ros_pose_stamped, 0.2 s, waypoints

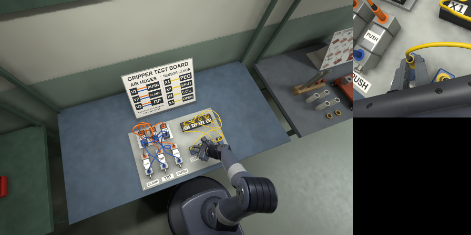R 420 -9 65, 45 44 -78, 70 -71 0, 12. Base. Camera 248 199 1086, 35 -16 -92, -34 -94 3
pose: {position: {x: 0.4196, y: -0.0093, z: 0.0655}, orientation: {x: -0.872, y: -0.358, z: -0.308, w: 0.126}}
gripper: {position: 0.0122}
base: {forward: 0.0000, left: 0.0000, turn_left: 0.000}

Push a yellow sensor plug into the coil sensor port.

pose: {position: {x: 0.4197, y: -0.0091, z: 0.0604}, orientation: {x: -0.873, y: -0.358, z: -0.307, w: 0.126}}
gripper: {position: 0.0002}
base: {forward: 0.0000, left: -0.0001, turn_left: 0.000}
